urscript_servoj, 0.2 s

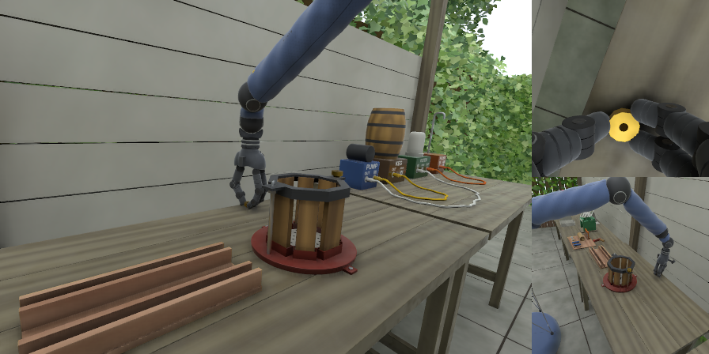R joints -56 129 -3 67 -32 41 -54, 715 -898 24, 0 0 -100, -97 25 0, 16, tips 0 -20 176, 15 18 178, -15 19 178. Torso joints 642. Base. Camera 409 -43 297, 27 -94 -20, -96 -29 6
servoj([-0.9729, 2.2552, -0.0450, 1.1733, -0.5528, 0.7117, -0.9470])
rq_move(228)
set_thumb([0.000, -0.020, 0.176])
set_index([0.015, 0.018, 0.178])
set_middle([-0.015, 0.019, 0.178])
set_torso([0.642])
set_base([0.000, 0.000, 0.0000])

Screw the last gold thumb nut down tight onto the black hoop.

servoj([-0.9073, 2.2724, -0.0893, 1.1999, -0.5637, 0.7316, -0.9901])
rq_move(255)
set_thumb([0.000, 0.007, 0.163])
set_index([0.015, -0.003, 0.169])
set_middle([-0.015, -0.002, 0.168])
set_base([0.000, 0.000, -0.0002])
